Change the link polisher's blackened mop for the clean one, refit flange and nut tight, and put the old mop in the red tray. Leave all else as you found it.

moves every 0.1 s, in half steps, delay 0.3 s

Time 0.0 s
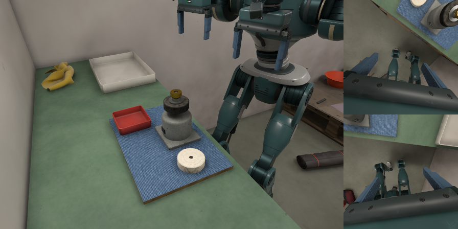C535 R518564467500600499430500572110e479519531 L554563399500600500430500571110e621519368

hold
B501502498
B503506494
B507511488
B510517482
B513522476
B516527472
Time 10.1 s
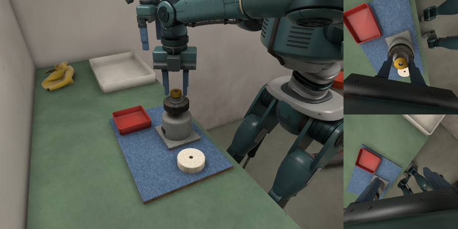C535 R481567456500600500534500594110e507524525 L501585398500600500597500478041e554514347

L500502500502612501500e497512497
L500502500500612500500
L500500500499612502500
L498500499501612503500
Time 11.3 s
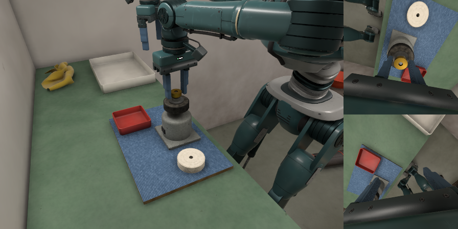C535 R481567456500600500534500594110e507524525 L501585398500600500408500460041e552525344

L500500500500612500500
L500500500500612500500
L500502500500610500500
L500500500500612500500
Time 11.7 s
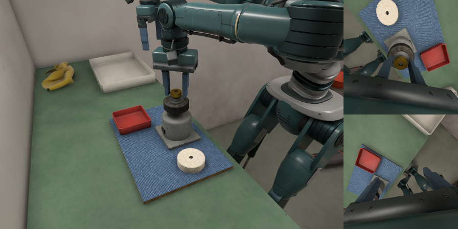C535 R481567456500600500534500594110e507524525 L501585397500600500409500542041e552527343

L500500500502612501500
L500500500502610501500
L500500500500604500500
L500500500500566500500
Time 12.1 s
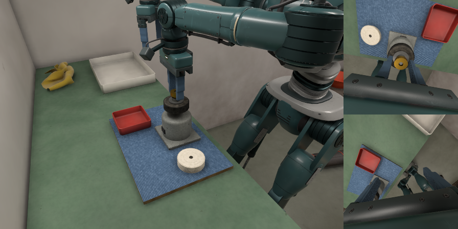C535 R481567456500600500534500594110e507524525 L501585398500600500480500598041e552530343

hold
L500500500499504502500
hold
hold
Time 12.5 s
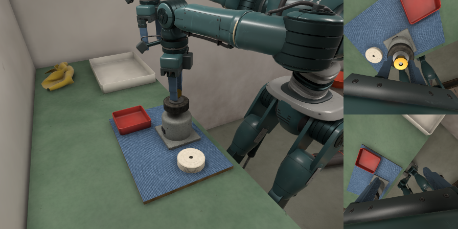C535 R481567456500600500534500594110e507524525 L501586398501600500529500596041e552531343

L500500500500498500460
hold
hold
hold
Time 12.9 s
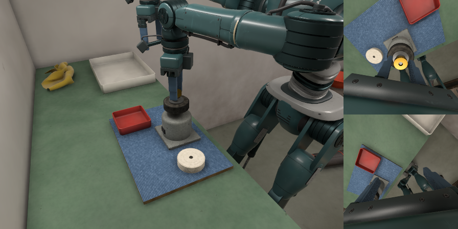C535 R481567456500600500534500594110e507524525 L501586398500600500530500596041e552531343

L500500500500494500500
L500500500501454498500
L500500500501412498500
L500500500500392500500
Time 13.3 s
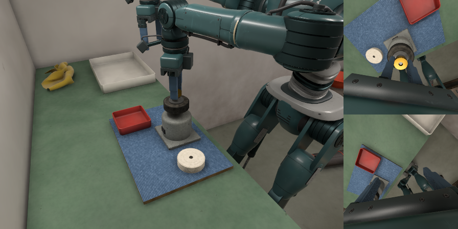C535 R481567456500600500534500594110e507524525 L501586398500600500529500596031e552531343

L500500500500388500500e502484501
L500500500500388500500
L500500500500388500500
L500500500500388500500
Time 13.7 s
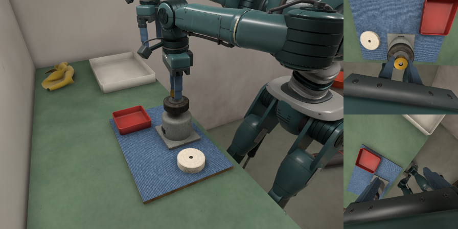C535 R481567456500600500534500594110e507524525 L501586398500600500466500594031e552530343

L500498500501388498500
L500498500501388498500
L500498500498386499500
L500498500498388499500
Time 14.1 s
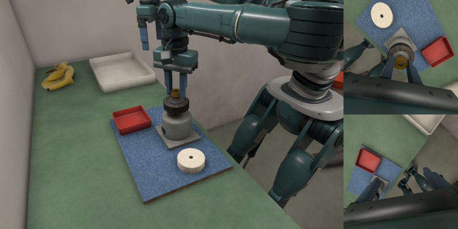C535 R481567456500600500534500594110e507524525 L501585398500600500404500528031e552527343

L500498500499388497500
L500498500501390498500
L500498500500390500500e503482503
L502498501500388500500
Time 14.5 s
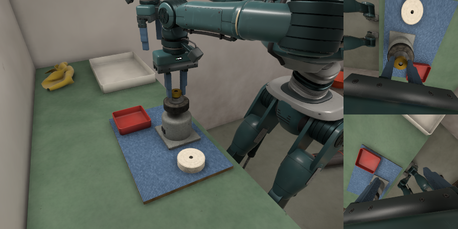C535 R481567456500600500534500594110e507524525 L500585398499600500410499456031e552525344

L502498501500388500500
L502498501501388498500
L502498501501388498500
L501498503501388498500
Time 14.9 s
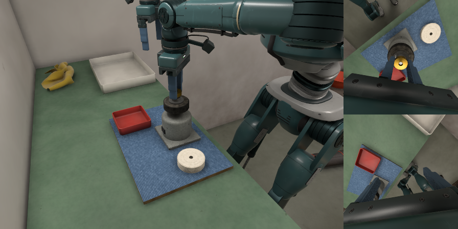C535 R481567456500600500534500594110e507525525 L500585398499600500473500404031e553522344

L501498503500388500500
L501498503500388500500e503474510
L501496503501390498500
L501496503501388498500
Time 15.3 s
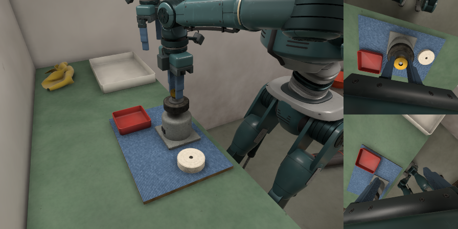C535 R481567456500600500534500594110e507525525 L500585397500600500553500415031e553520345

L500494504500388500500
L500494504500388500500
L500494504501394498500
L500494504501434498500
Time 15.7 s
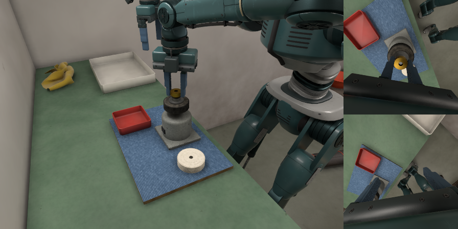C535 R481567456500600500534500594110e507524525 L501585397500600500598500482031e554515347

hold
L500494504500496500500
hold
hold
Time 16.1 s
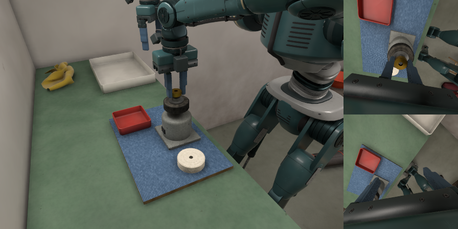C535 R481567456500600500534500594110e507524525 L501585397500600500591500541031e554512349

L500494504502502501510
hold
hold
L499500497
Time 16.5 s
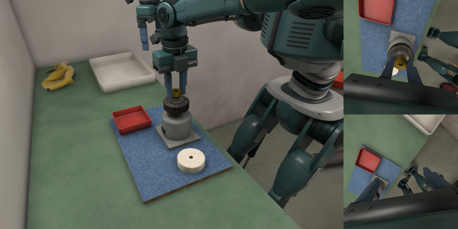C535 R481567456500600500534500594110e507524525 L501585397500600499591500542031e554511349

L499500497500508500500
L500500500500546500500
L500502500500588500500
L501502498500608500500
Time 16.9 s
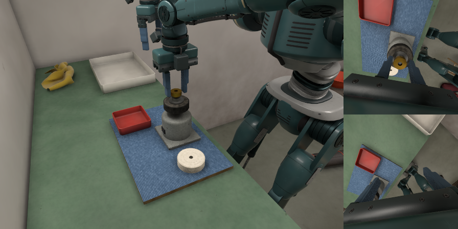C535 R481567456500600500534500594110e507524525 L501584398500600500591500541041e554511349

L499502497500612500500
L500500500500610500500
L500500500500610500500
L500502500501612503500
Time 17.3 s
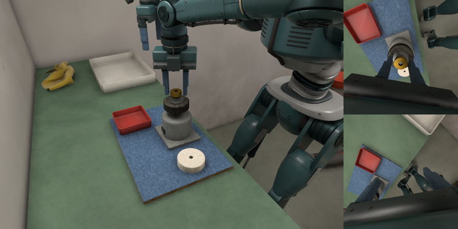C535 R481567456500600500534500594110e507524525 L501585398500600500597500478041e554514347

L500502500501612503500
L500500500500612500500
L500500500500610500500
L500502500500610500500e499508497
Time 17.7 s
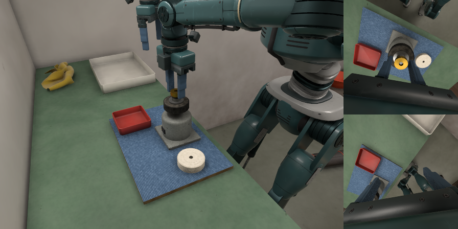C535 R481567456500600500534500594110e507524525 L501585398500600500549500413041e553519346

L499502497500610500500
L500500500500612500500
L500500500502612501500
L500502500502612501500
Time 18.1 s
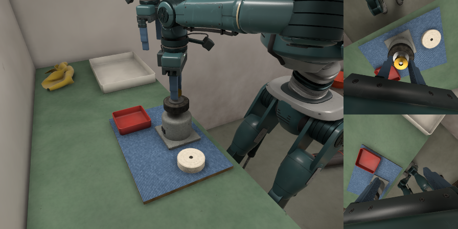C535 R481566456500600500534500594110e507524525 L501585398500600500469500405041e553522345

L500502500500612500500
L500502500499612502500
L500500500502612501500
L501500498500612500500
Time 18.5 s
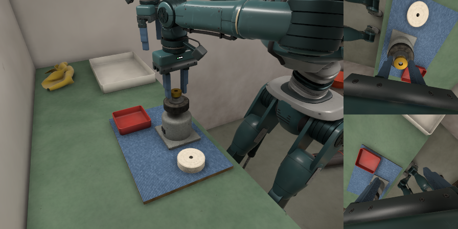C535 R481567456500600500534500594110e507524525 L501585398500600500405500470041e552526344

L500500500500610500500
L500500500500612500500
L500500500500612500500
L500500500502612501500e500500500
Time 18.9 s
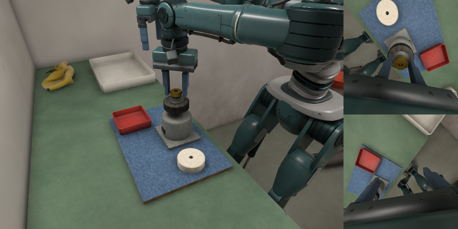C535 R481567456500600500534500594110e507524525 L500585398500600500409500541041e552528343

L500500500502612501500
L500500500500612500500
L500500500500604500500
L500500500500566500500
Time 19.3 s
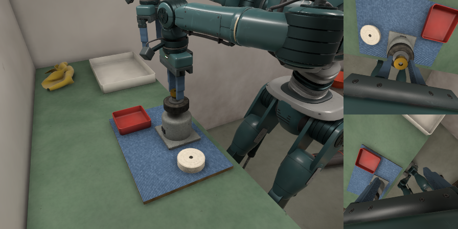C535 R481567456500600500534500594110e507524525 L501585398500600500469500595041e552529343

hold
hold
hold
L500500500500500500460
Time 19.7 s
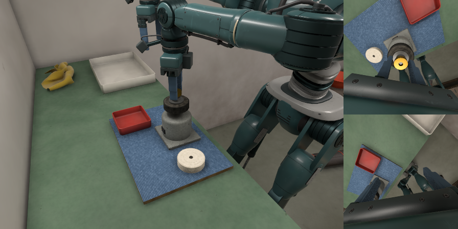C535 R481567456500600500534500594110e507524525 L501585398500600500529500596041e552530343

hold
hold
hold
hold
hold
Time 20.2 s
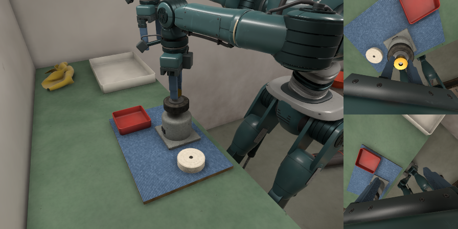C535 R481567456500600500534500594110e507524525 L501585398500600500529500596031e552530343

L500500500500474500500
L500500500500430500500
L500500500500400500500
L500500500500390500500
L500500500498388499500
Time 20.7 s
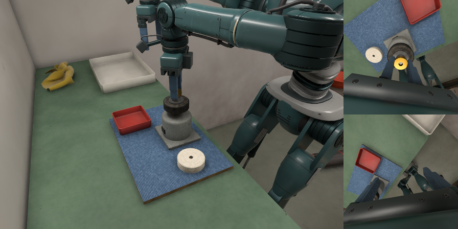C535 R481567456500600500534500594110e507524525 L501585398500600500522500598030e552530343

L500500500498388499500
L500500500500388500500
L500500500500388500500e502486501
L500500500500388500500
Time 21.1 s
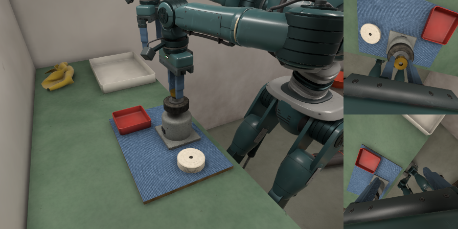C535 R481567456500600500534500594110e507524525 L501585398500600500447500585030e552529343

L500500500500388500500
L500500500500388500500
L500500500500388500500
L500500500501388498500
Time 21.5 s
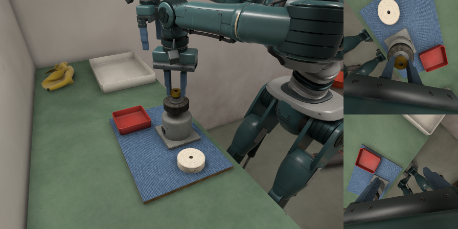C535 R481567456500600500534500594110e507524525 L501585398500600500402500517029e552527343

L500500500501388498500
L502500501499388497500e502480505
L502500501501388498500
L502500501501388498500
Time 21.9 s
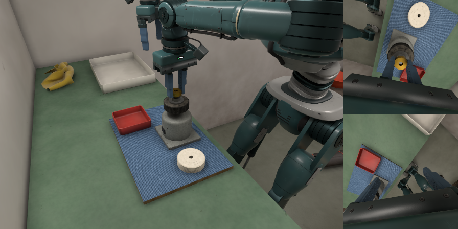C535 R481567456500600500534500594110e507524525 L500585398499600500421500439029e553525344

L502498501501388498500
L502498501501388498500
L501498503501388498500
L501498503501390498500
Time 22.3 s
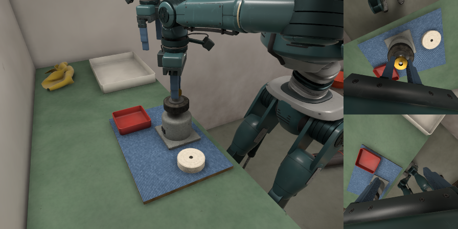C535 R481567456500600500534500594110e507524525 L500585398499600500493500400029e553521345

L501498503501388498500
L501496503501388498500
L501496503501388498500e504474512
L500494504503388499500
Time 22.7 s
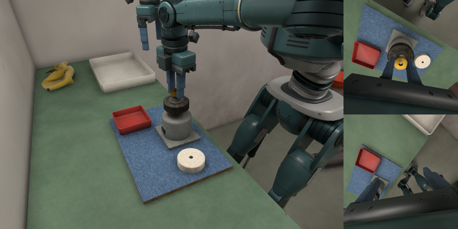C535 R481567456500600500534500594110e507524525 L500585397499600499569500428029e553518346

L500494504503388499500
L500494504503412499500
L500494504503458499500
hold
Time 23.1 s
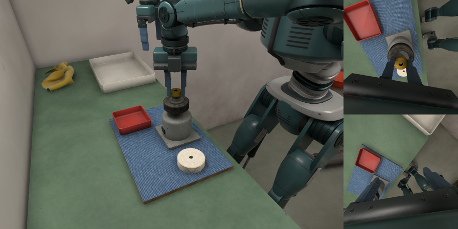C535 R481567456500600500534500594110e507525525 L501585397500600499600500503029e554513348

hold
L500494504503500499512
hold
hold
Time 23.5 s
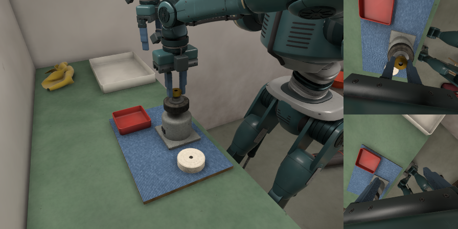C535 R481567456500600500534500594110e507524525 L501585397500600499591500542029e554511349

hold
L499500497500508500500
L499500497500546500500
L500500500500588500500
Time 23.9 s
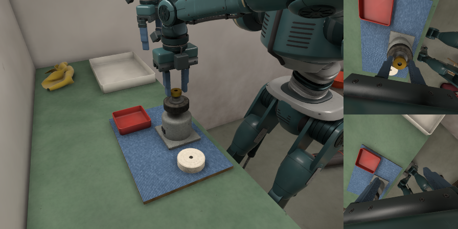C535 R481566456500600500534500594110e507524525 L501584398500600500591500542041e554511349

L500502500500608500500
L500502500499612502500
L500502500499614502500
L500500500500612500500
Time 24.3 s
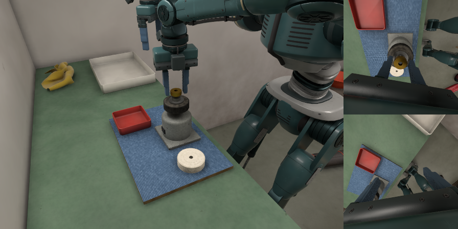C535 R481567456500600500534500594110e507524525 L501584398501600500600499510041e554513348

L501500498500610500500
L499500497500612500500
L500502500502612501500
L500502500502610501500
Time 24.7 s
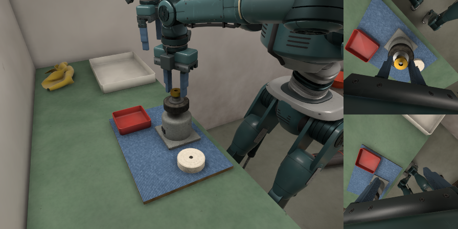C535 R481567456500600500534500594110e507525525 L501584398500600500574500432041e553518346

L500502500500612500500
L500500500500612500500
L500500500500612500500e501506496
L500502500499612502500
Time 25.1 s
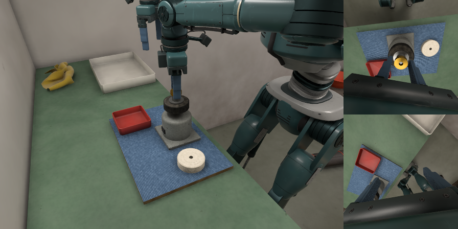C535 R481567456500600500534500594110e507524525 L501585398500600500499500400041e553522344

L500500500499610502500
L500500500502612501500
L500502500501612498500
L500502500500612500500
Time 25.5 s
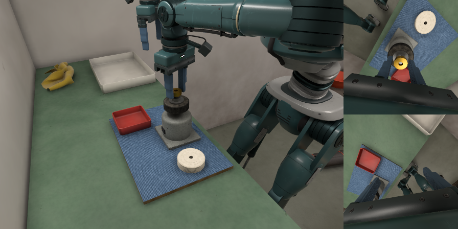C535 R481567456500600500534500594110e507524525 L501585398500600500425499434041e553524344

L500500500500612500500
L501500498500612500500
L500500500500612500500
L500500500502610501500
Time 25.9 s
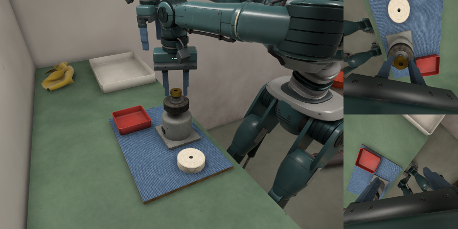C535 R481567456500600500534500594110e507524525 L500585398500600500401500511041e552527344

L500500500502610501500
L501500498500612500500
L500500500500612500500e499500502
L499500502500604500500
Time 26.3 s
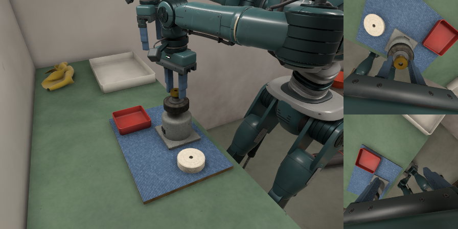C535 R481567456500600500534500594110e507524525 L501585398500600501451499587041e552530343

L500500500500566500500
hold
hold
L500500500500500500500
